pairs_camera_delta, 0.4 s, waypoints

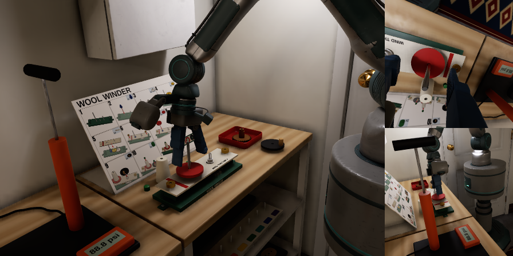R -38 90 875, -10 97 21, -65 10 -75, 90. Base. Camera 517, -6 -93 -37

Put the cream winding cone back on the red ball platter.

position x=-5 y=-78 z=-31 rotation rx=-0.1 ry=+0.1 rz=-0.1 | base forward=+0 left=+0 turn_left=+0.0
